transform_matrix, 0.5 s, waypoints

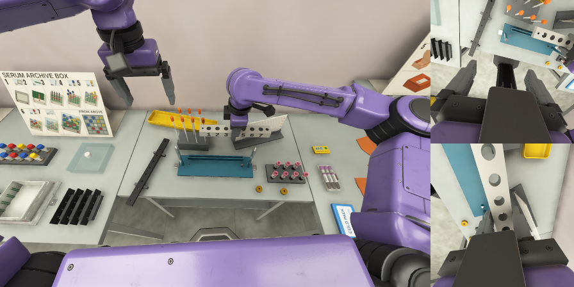R 484 -93 202, 16 -1 -99, 99 -7 16, 37. L 434 141 394, 0 0 -100, 0 -100 0, 94. Base. Head -3 56. Camera 121 -4 651, 56 -3 -83, -5 -100 0
right matrix: 0.074 0.985 0.156 0.484 0.997 -0.073 -0.011 -0.093 0.000 0.156 -0.988 0.202; gripper: 0.037
left matrix: 1.000 0.001 0.000 0.434 0.001 -1.000 0.001 0.141 0.000 -0.001 -1.000 0.394; gripper: 0.094
base: 0.000 0.000 0.000
head: -0.048 0.979

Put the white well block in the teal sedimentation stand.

right matrix: 0.073 0.985 0.157 0.440 0.997 -0.073 -0.011 -0.020 0.000 0.158 -0.987 0.104; gripper: 0.027
left matrix: 1.000 0.001 0.000 0.434 0.001 -1.000 0.000 0.141 0.000 0.000 -1.000 0.394
head: -0.047 0.978
